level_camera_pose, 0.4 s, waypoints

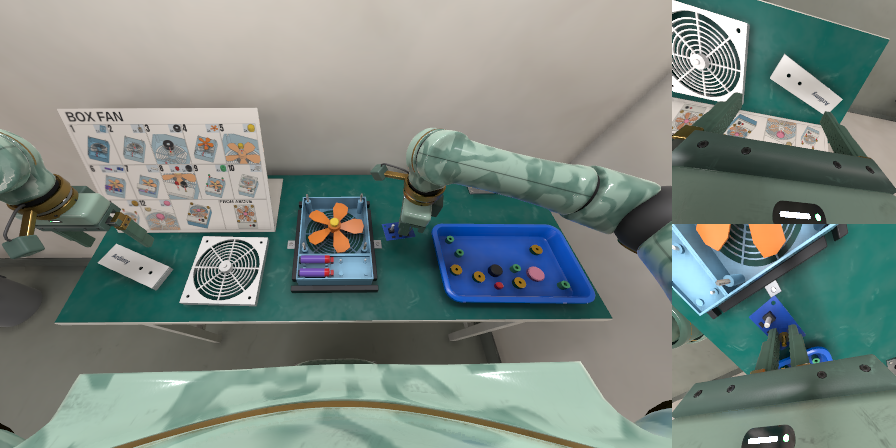R 156 465 283, 0 100 1, 27 -1 96, 14. L -437 421 224, 0 100 0, -100 0 0, 110. Base. Camera 563, 0 85 53, 100 0 0
R539616321500600501527499596014 L391605306500600500400500500110 B500500500

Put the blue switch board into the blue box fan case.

R517613305500600500538500593000 L391605306500600499400500500110
